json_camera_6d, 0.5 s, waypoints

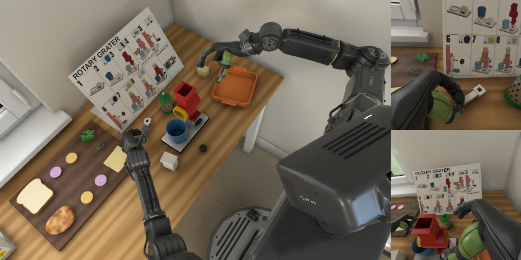R 49 -198 942, -49 74 46, -63 -67 40, 75, tips 15 2 124, 24 92 125, 6 91 126, -10 41 66, -21 39 60. L -211 21 1097, 31 -16 94, 91 34 -24, 14, tips 15 -31 124, 25 -60 125, 8 -60 125, -10 -40 59, -21 -41 54. Base. Camera 1003, -6 -46 -88
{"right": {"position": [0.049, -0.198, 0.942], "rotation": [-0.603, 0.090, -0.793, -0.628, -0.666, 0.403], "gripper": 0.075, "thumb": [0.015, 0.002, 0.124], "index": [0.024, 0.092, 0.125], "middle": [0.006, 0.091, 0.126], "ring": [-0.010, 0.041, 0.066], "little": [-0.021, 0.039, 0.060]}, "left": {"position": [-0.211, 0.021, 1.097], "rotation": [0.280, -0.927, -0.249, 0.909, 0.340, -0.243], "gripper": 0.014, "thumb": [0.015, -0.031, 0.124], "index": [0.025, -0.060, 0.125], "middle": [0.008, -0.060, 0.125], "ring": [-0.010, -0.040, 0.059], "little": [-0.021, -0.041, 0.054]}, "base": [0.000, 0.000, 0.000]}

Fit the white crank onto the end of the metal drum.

{"right": {"position": [0.045, -0.188, 0.903], "rotation": [-0.466, 0.310, -0.829, -0.791, -0.566, 0.233], "gripper": 0.044, "thumb": [0.015, 0.025, 0.123], "index": [0.023, 0.076, 0.125], "middle": [0.006, 0.076, 0.125], "ring": [-0.010, 0.041, 0.064], "little": [-0.021, 0.040, 0.058]}, "left": {"position": [-0.199, 0.006, 1.036], "rotation": [0.396, -0.872, -0.289, 0.840, 0.471, -0.270], "gripper": 0.001, "thumb": [0.020, -0.064, 0.109], "index": [0.021, -0.042, 0.118], "middle": [0.005, -0.044, 0.117], "ring": [-0.010, -0.042, 0.056], "little": [-0.021, -0.042, 0.051]}, "base": [0.000, 0.000, 0.000]}
